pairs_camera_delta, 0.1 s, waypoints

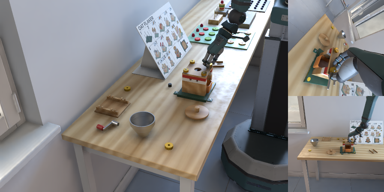R 306 -148 1517, -14 70 70, -73 40 -55, 24, tips 15 26 124, 22 70 125, 4 60 125. Base. Camera 849, -5 -84 -54

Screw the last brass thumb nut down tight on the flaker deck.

position x=-1 y=+1 z=+6 rotation rx=-1.1 ry=+3.9 rz=+0.1 grip=-15 thumb thumb_x=+1 thumb_y=+5 thumb_z=-1 index index_x=-1 index_y=-3 index_z=+0 middle middle_x=+0 middle_y=-3 middle_z=-1 | base forward=+0 left=+0 turn_left=+0.0
